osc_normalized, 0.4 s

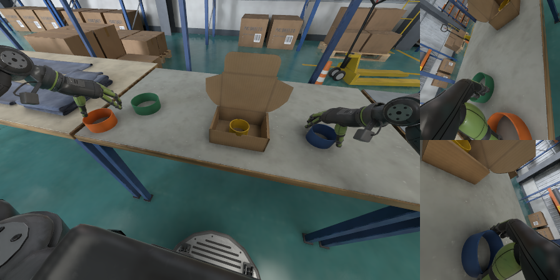R 561 -300 34, 20 -18 -96, 70 72 1, 96, tips 15 -12 123, 21 106 124, 4 106 125, -13 107 122, -28 104 102. L 430 526 89, 19 17 -97, -67 74 0, 96, tips 15 12 123, 21 -105 125, 4 -106 126, -13 -107 122, -28 -104 102. Base. Head 14 48. Camera 97 20 414, 65 16 -74, 24 -97 0

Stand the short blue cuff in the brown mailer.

[0.000, 0.000, 0.000, 0.000, 0.000, 0.000, -1.00, 0.000, 0.000, 0.000, 0.000, 0.000, 0.000, 0.000, 0.000, 0.000, 0.000, 0.000, 0.000, 0.000, 0.000, 0.000, -0.024, 0.358, -0.044, -0.005, 0.003, 0.085, -1.00, 0.000, 0.000, 0.000, 0.000, 0.000, 0.000, 0.000, 0.000, 0.000, 0.000, 0.000, 0.000, 0.000, 0.000, 0.000, 0.000, 0.000, 0.000, 0.000, 0.000]
